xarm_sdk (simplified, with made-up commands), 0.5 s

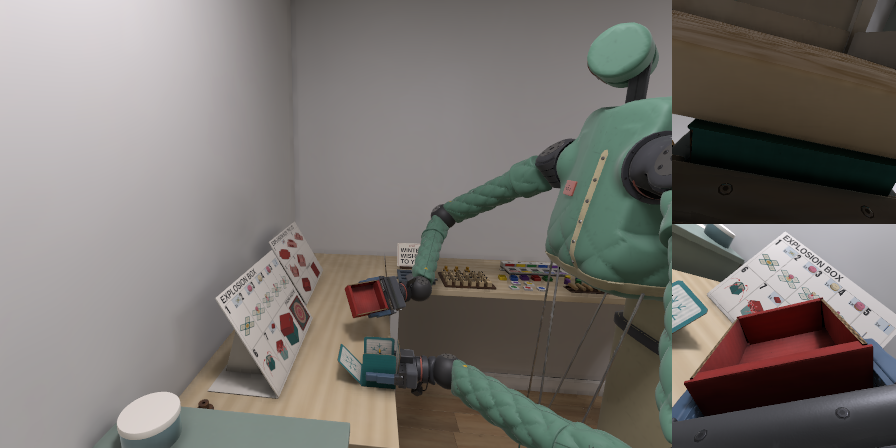R 710 -80 993, 86 50 0, 33 -56 76, 101. L 693 116 885, 100 -1 0, 1 100 0, 90. Base. Camera 697 942 1457, 11 -97 -20, -99 -12 0
right.set_servo_cartesian([709.8, -80.0, 992.6, 90.2, -40.5, 120.0])
right.set_gripper_position(778)
left.set_servo_cartesian([693.2, 115.7, 885.4, -22.3, 89.9, -23.1])
left.set_gripper_position(698)
base.move(0.0, 0.0, 0.0)

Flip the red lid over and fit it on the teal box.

right.set_servo_cartesian([735.6, 3.8, 1035.7, 89.8, 0.0, 143.5])
right.set_gripper_position(759)
left.set_servo_cartesian([693.2, 116.0, 885.3, -4.9, 89.9, -5.7])
left.set_gripper_position(696)
